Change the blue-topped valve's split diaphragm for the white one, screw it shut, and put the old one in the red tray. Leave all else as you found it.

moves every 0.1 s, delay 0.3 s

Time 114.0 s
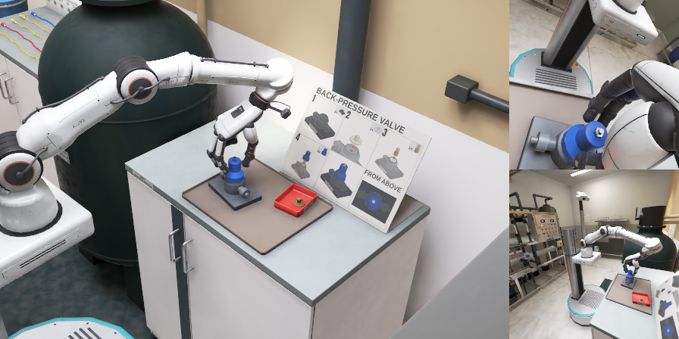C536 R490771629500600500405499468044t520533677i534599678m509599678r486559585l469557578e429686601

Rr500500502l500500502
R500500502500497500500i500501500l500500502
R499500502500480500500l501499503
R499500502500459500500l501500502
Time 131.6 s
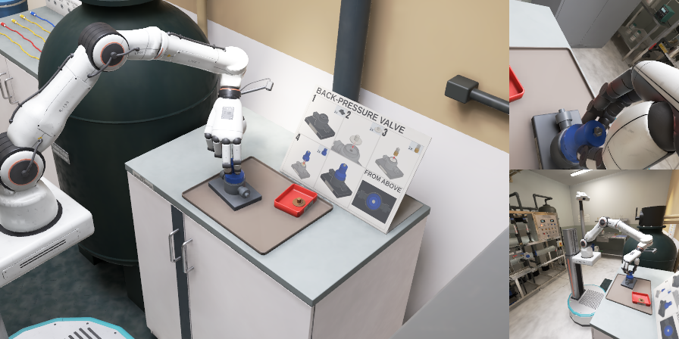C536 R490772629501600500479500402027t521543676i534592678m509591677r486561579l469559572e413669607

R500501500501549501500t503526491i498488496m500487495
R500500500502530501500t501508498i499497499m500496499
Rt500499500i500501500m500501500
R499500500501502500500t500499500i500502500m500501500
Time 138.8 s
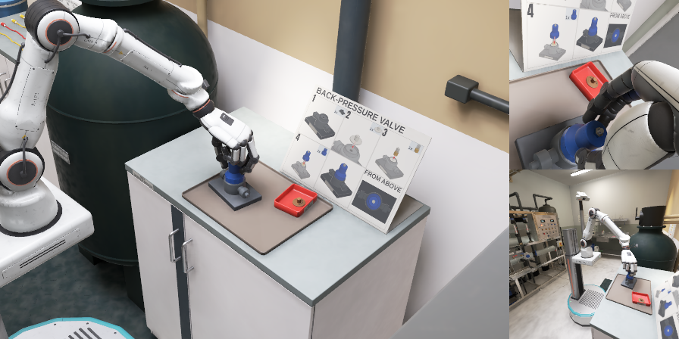C536 R489772629499600499598501482032t522541676i534593677m509595677r486557593l470555584e387644586

Rt501521494i498487497m500490497r500500496l501501496
R501500501t503534488i497481494m499484494r500501496l500501497
R501500502500511501500t503535487i497481494m499484494r500501496l500501497
R501500502500530501500t504537486i498480494m499483494r500501496l500501497
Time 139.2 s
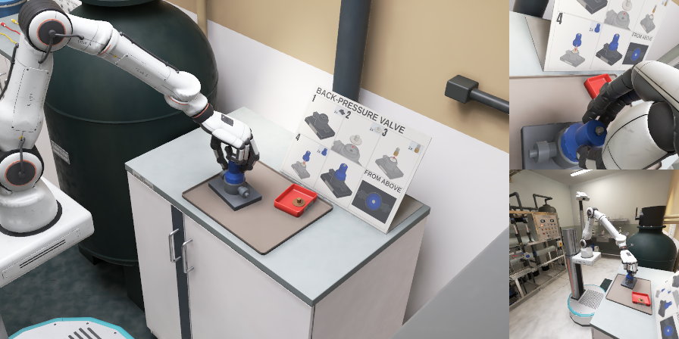C536 R489772629500600500600500497030t522543676i534593678m509594677r486557589l470557580e386643584

R501500502500543500500t504537486i498480494r499501496l500501497
R501500502500548499500r499501496l500501497
R501500502500548500500l500501497
R501500502500548501500t506538485r500502498
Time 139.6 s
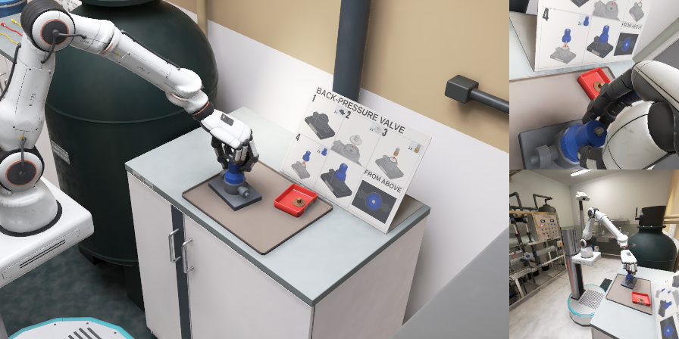C536 R489772629499600500597501477027t521543676i534592678m508592677r486558584l470558576e387644587

R501500501500550501500
R501500501499551501500
R501500501500552501500
R500500501500553501500
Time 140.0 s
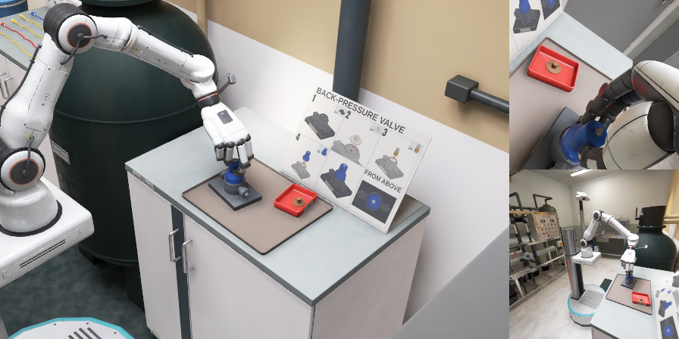C536 R490772629500600501558501419027t520543676i535591678m508592677r486559580l469559573e397652598

R500500500500552501500
R500500500501546501500
R500500500501540500500
R499500500501534500500
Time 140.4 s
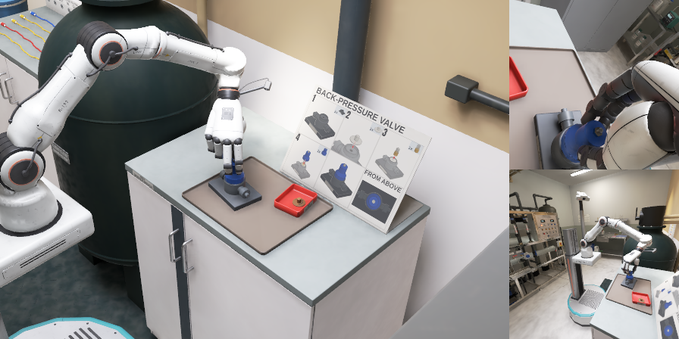C536 R490772629500600500484500401027t520543676i535591678m508591677r486560580l469559572e412668607

R499500501501529501500
R499500501501525501500t510538485m500484493r499501499
R498500501501522500500
R498500502501514500500
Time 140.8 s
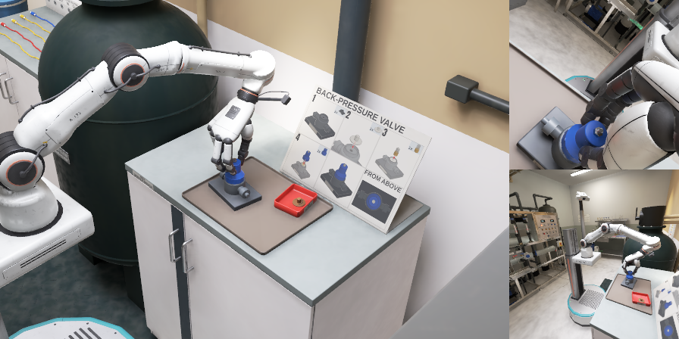C536 R490772629501600499430500428026t518543676i535590678m508592677r486560580l469559572e423681606

Rt514538485i495483494
hold
hold
Rt507520494i498491497m500491497
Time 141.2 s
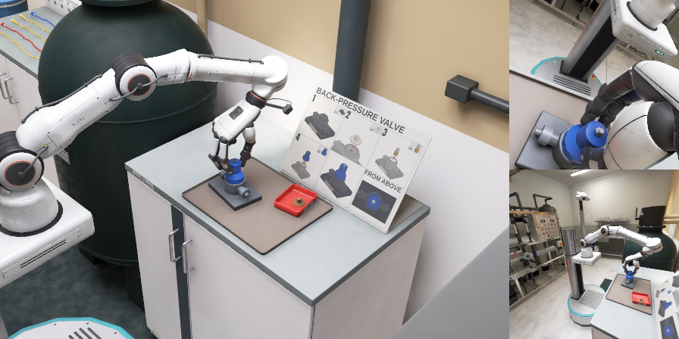C536 R491772628500600499412500452026t516543676i535589678m509592677r485561580l469559572e427685603

Rt499500500i501500500m500500501
Rt500499500i501501500m500501500
R499500502501497500500t500501500
R499501502500478500500t500501499m500501499
R499501502500457500500t500500499i500501500m500502500
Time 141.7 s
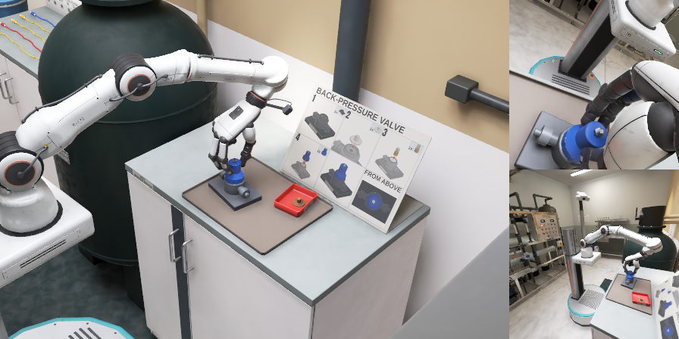C536 R490772628500600499412500452029t516541676i535590678m509593678r485561580l469559572e427685603

R499500503499447500500t501493500i499508500m500508500r500499502l500499502
R500499502499444500500t503488501i499512500m500511501r501496505l501496504
R500499502498444500500t504490501i498511500m500507501r500497509l500499506
R499498502498449499500t503498500i499503500m500501500r500499506l501499504
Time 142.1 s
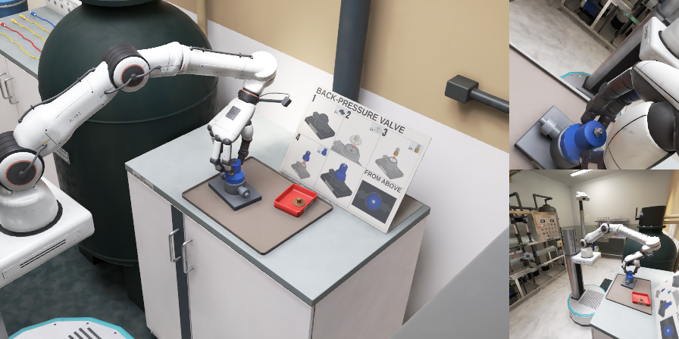C536 R490772629500600501439501420033t516540676i536593678m509594677r485561580l469559572e423680606

R499492502499469499500t502497500i499503500m500503500r500500504l501499508
R498482501500489499500t501498500i500501500m500503500r500500503
R496471499500498496500t501492500i500508500m500508500r500500503
R490464497500499493500t501488500i500512500m500512500r500500503
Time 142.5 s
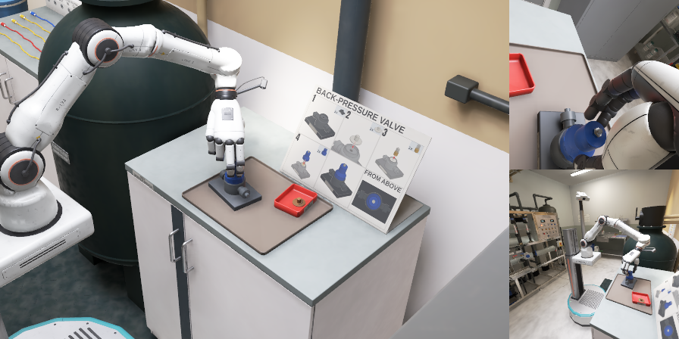C536 R489772629499600500512500401051t520530676i534603678m509603678r486558588l469557578e408664605

R482466495502498488500t500484500i500516500m500516500r500500503
R476474492503497484500t500482500i500517500m500517500r500500503
R473478491503497482500t500488500r500500502
R473479491503497482500
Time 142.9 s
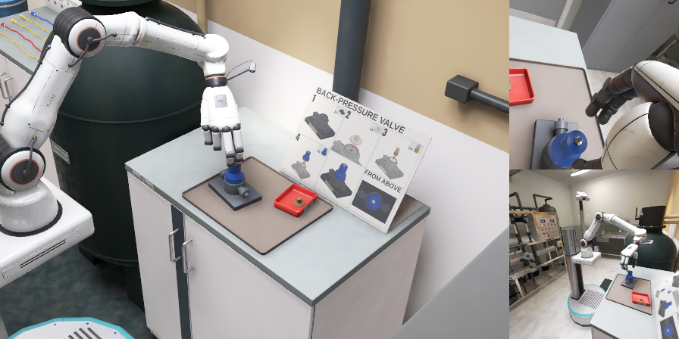C536 R487758628507600502517501401071t521521676i534613678m509613678r486557591l470555584e399655600

R474481491502497483500
R474482491503497483500
R479485493502498486500
R485489495501498490500
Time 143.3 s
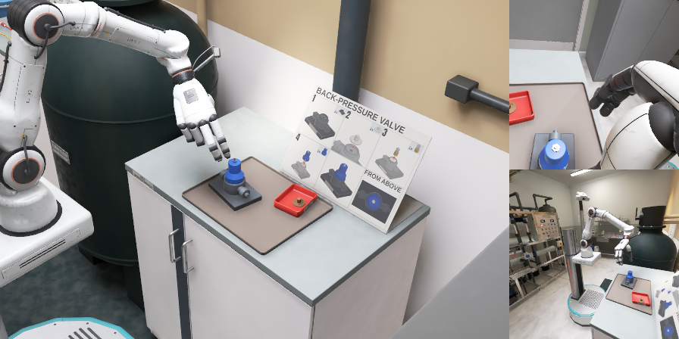C536 R477748623534594509523501403099t521506677i534627678m509627678r486557594l470555584e380642588

R493495499501499495500
R498499500
hold
hold
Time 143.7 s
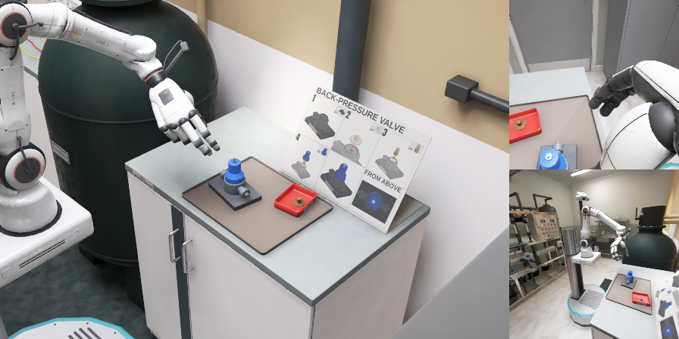C536 R470741620551585514527500404100t521506676i534627678m509627678r486557594l470555584e366637576

hold
hold
hold
hold
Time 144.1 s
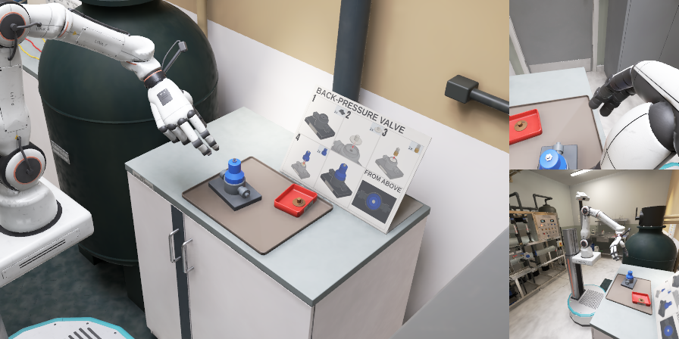C536 R470741620551585514526501404100t521506676i534627678m509627678r486557594l470555584e365637575

hold
hold
hold
hold
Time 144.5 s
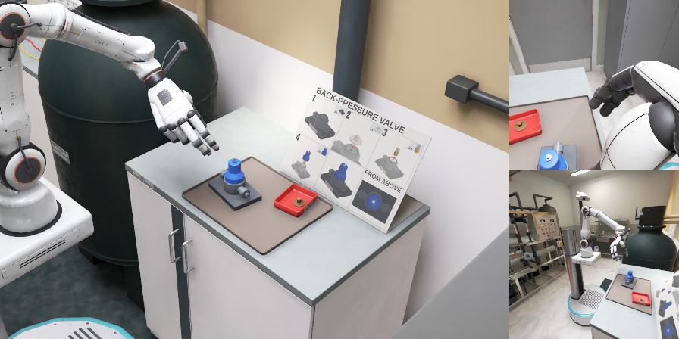C536 R470741620551585514526501404100t521506676i534627678m509627678r486557594l470555584e365637575

hold
hold
hold
hold
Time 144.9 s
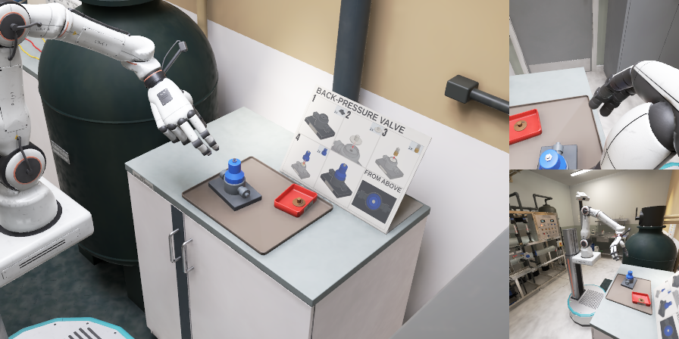C536 R470741620551585514526501404100t521506676i534627678m509627678r486557594l470555584e365637575

done
